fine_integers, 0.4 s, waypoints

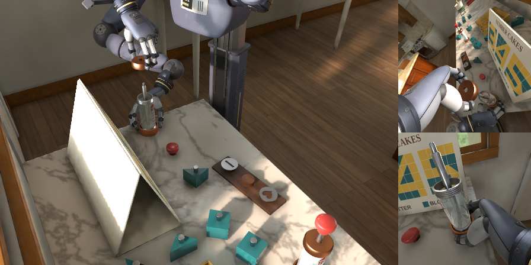R 478 94 18, 51 55 -67, 76 -64 5, 59, tips 15 10 124, 24 84 125, 6 84 125, -10 43 56, -22 42 51. L 479 98 268, 0 0 -100, -7 -100 0, 53, tips 15 -13 124, 24 -82 125, 7 -81 126, -10 -42 58, -22 -41 52. Base. Camera 1091 816 787, -59 -48 -65, -63 77 0
47753,9376,1808,-23649,-11329,-10899,5878,1462,993,12423,2383,8374,12533,603,8369,12531,-1025,4282,5605,-2197,4180,5128,47858,9771,26754,31385,-1104,-62,5321,1505,-1326,12425,2363,-8200,12535,652,-8093,12570,-1024,-4222,5754,-2184,-4107,5206,0,0,0

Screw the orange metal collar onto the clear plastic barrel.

47741,9401,1803,-23645,-11334,-10913,4436,1687,3938,11942,2248,6707,12334,572,6966,12301,-1061,4239,5569,-2159,4176,5121,47947,9740,21025,31385,-1110,-63,3847,1470,-2099,12339,2364,-7898,12548,646,-7608,12424,-1062,-4262,5761,-2163,-4103,5168,1,0,1
